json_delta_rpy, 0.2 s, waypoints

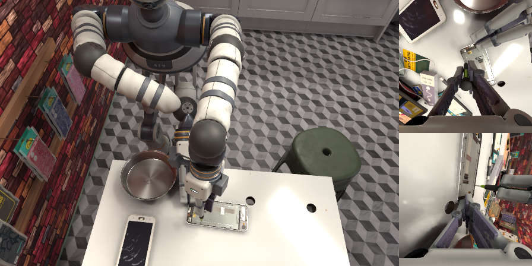R 579 156 23, 82 11 -56, 55 8 83, 0. L 629 194 89, 15 -1 -99, -89 44 -14, 10. Camera 891 196 745, -59 -3 -81, -8 100 2

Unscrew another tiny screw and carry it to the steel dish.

{"right": {"position": {"x": 0.0, "y": 0.0, "z": -4.0}, "rotation": {"roll": -0.2, "pitch": 0.5, "yaw": 0.0}}, "left": {"position": {"x": 0.1, "y": -1.1, "z": 0.0}, "rotation": {"roll": 4.4, "pitch": 1.0, "yaw": -29.0}, "grip": 0.00}}
